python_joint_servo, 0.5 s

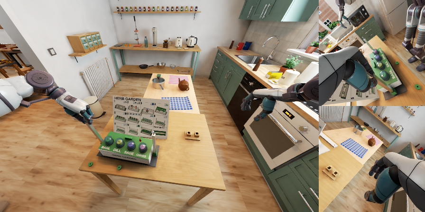R joints 107 84 -88 122 74 -60 31, 598 -403 344, 0 0 -100, 98 19 0, 53, tips 21 21 154, 34 94 155, 9 94 155. L joints 91 88 -81 109 126 -72 -79, 495 444 277, 4 -4 -100, 2 100 -4, 1, tips 23 -42 153, 24 -72 155, 9 -56 78. Torso joints 530. Base. Camera 161 10 715, 75 9 -65, 12 -99 0
right.servo_j([1.865, 1.474, -1.540, 2.127, 1.289, -1.052, 0.542])
right.gripper.move(0.053)
right.move_thumb(0.021, 0.021, 0.154)
right.move_index(0.034, 0.094, 0.155)
right.move_middle(0.009, 0.094, 0.155)
left.servo_j([1.588, 1.541, -1.415, 1.897, 2.199, -1.258, -1.382])
left.gripper.move(0.001)
left.move_thumb(0.023, -0.042, 0.153)
left.move_index(0.024, -0.072, 0.155)
left.move_middle(0.009, -0.056, 0.078)
torso.move(0.530)
base.move(0.000, 0.000, 0.000)

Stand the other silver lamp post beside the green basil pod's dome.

right.servo_j([1.864, 1.474, -1.540, 2.125, 1.290, -1.050, 0.540])
right.move_middle(0.009, 0.095, 0.154)
left.servo_j([1.590, 1.520, -1.410, 1.896, 2.173, -1.268, -1.345])
left.gripper.move(0.000)
left.move_thumb(0.027, -0.066, 0.144)
left.move_index(0.028, -0.048, 0.145)
